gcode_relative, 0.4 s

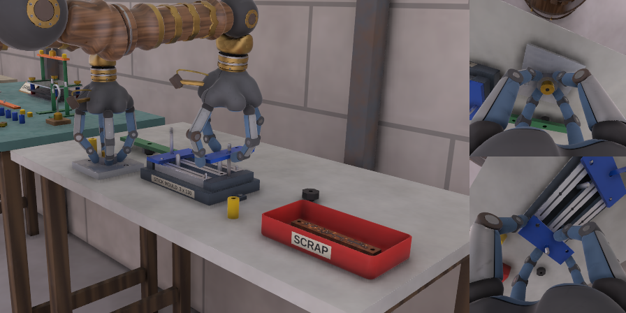R 575 -195 94, 4 14 -99, 100 0 4, 118, tips 0 -65 179, 28 2 170, -1 73 179, -30 2 171. L 486 126 37, 0 0 -100, -91 42 0, 36, tips 0 27 181, 28 0 181, 0 -28 181, -28 0 181. Camera -178 -999 392, 67 69 -27, 72 -69 2

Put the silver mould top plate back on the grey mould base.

T1 G91 G1 X1.5 Y-1.0 Z-29.3 A1.4 B1.2 C0.0 S103.4
T2 G91 G1 X0.5 Y0.0 Z-0.1 A0.5 B-0.1 C0.0 S19.6
T2 M100 (thumb) 0.0 -18.6 -10.1
T2 M100 (index) -25.0 0.0 -15.2
T2 M100 (middle) 0.0 24.8 -15.1
T2 M100 (ring) 24.8 0.2 -15.2
